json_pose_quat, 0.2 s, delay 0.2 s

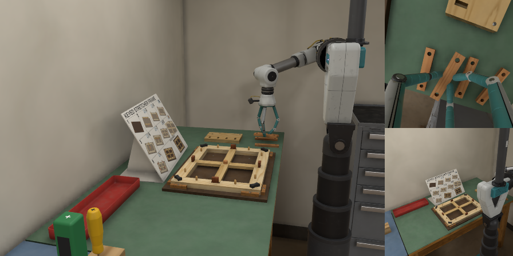R 292 -368 46, 0 0 -100, -20 -98 0, 20, tips 0 -21 198, 10 10 197, -11 9 197. Base. Camera 163 1333 556, 28 -92 -27, -96 -28 -2
{"arm": {"position": [0.292, -0.368, 0.046], "rotation": [0.002, -0.995, 0.100, -0.001], "gripper": 0.020, "thumb": [0.000, -0.021, 0.198], "index": [0.010, 0.010, 0.197], "middle": [-0.011, 0.009, 0.197]}, "base": [0.000, 0.000, 0.000]}

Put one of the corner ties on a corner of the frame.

{"arm": {"position": [0.291, -0.368, 0.070], "rotation": [0.001, -0.995, 0.099, 0.000], "gripper": 0.005, "thumb": [0.000, -0.014, 0.197], "index": [0.008, 0.005, 0.196], "middle": [-0.009, 0.005, 0.196]}}
